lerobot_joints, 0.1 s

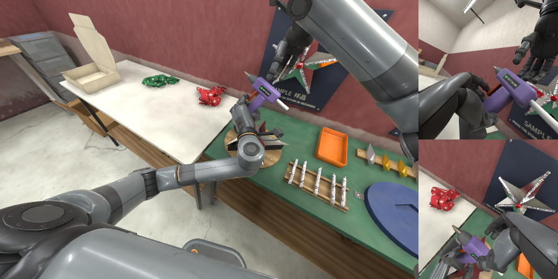R joints 82 45 -44 91 71 -103 79, 632 -77 1142, -19 26 -95, 92 -29 -26, 50, tips 17 13 123, 27 80 125, 6 80 125, -15 79 121. L joints 36 17 -59 100 -53 -82 140, 602 -40 1029, 90 -35 -25, -43 -78 -46, 39, tips 16 -22 124, 27 -88 125, 6 -67 125, -15 -70 121. Torso joints 594. Base. Camera 127 18 1347, 65 15 -75, 23 -97 0
{"right_j1.pos": 82.3, "right_j2.pos": 45.1, "right_j3.pos": -44.2, "right_j4.pos": 91.4, "right_j5.pos": 71.3, "right_j6.pos": -103.3, "right_j7.pos": 78.6, "right_grip.pos": 52, "right_thumb_x.pos": 17.1, "right_thumb_y.pos": 13.4, "right_thumb_z.pos": 123.4, "right_index_x.pos": 26.5, "right_index_y.pos": 79.5, "right_index_z.pos": 125.0, "right_middle_x.pos": 5.6, "right_middle_y.pos": 79.5, "right_middle_z.pos": 124.5, "right_ring_x.pos": -15.5, "right_ring_y.pos": 79.3, "right_ring_z.pos": 120.8, "left_j1.pos": 36.2, "left_j2.pos": 17.3, "left_j3.pos": -59.2, "left_j4.pos": 100.2, "left_j5.pos": -53.1, "left_j6.pos": -82.1, "left_j7.pos": 139.6, "left_grip.pos": 41, "left_thumb_x.pos": 16.4, "left_thumb_y.pos": -21.6, "left_thumb_z.pos": 123.5, "left_index_x.pos": 27.3, "left_index_y.pos": -87.7, "left_index_z.pos": 124.6, "left_middle_x.pos": 5.6, "left_middle_y.pos": -66.7, "left_middle_z.pos": 124.8, "left_ring_x.pos": -14.7, "left_ring_y.pos": -70.4, "left_ring_z.pos": 120.9, "t1.pos": 594.3, "forward.pos": 0.0, "left.pos": 0.0, "turn_left.pos": 0.0}

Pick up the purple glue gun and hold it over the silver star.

{"right_j1.pos": 83.7, "right_j2.pos": 44.7, "right_j3.pos": -43.6, "right_j4.pos": 89.4, "right_j5.pos": 71.5, "right_j6.pos": -104.1, "right_j7.pos": 77.5, "right_grip.pos": 51, "right_thumb_x.pos": 17.1, "right_thumb_y.pos": 13.3, "right_thumb_z.pos": 123.4, "right_index_x.pos": 26.5, "right_index_y.pos": 79.7, "right_index_z.pos": 124.6, "right_middle_x.pos": 5.6, "right_middle_y.pos": 79.8, "right_middle_z.pos": 124.5, "right_ring_x.pos": -15.7, "right_ring_y.pos": 80.1, "right_ring_z.pos": 120.8, "left_j1.pos": 36.1, "left_j2.pos": 17.3, "left_j3.pos": -59.2, "left_j4.pos": 100.2, "left_j5.pos": -53.2, "left_j6.pos": -82.1, "left_j7.pos": 139.6, "left_grip.pos": 25, "left_thumb_x.pos": 18.0, "left_thumb_y.pos": -34.1, "left_thumb_z.pos": 121.2, "left_index_x.pos": 27.4, "left_index_y.pos": -81.9, "left_index_z.pos": 124.6, "left_middle_x.pos": 5.6, "left_middle_y.pos": -60.4, "left_middle_z.pos": 122.8, "left_ring_x.pos": -14.8, "left_ring_y.pos": -70.3, "left_ring_z.pos": 120.9, "t1.pos": 594.9, "forward.pos": 0.0, "left.pos": 0.0, "turn_left.pos": 0.0}
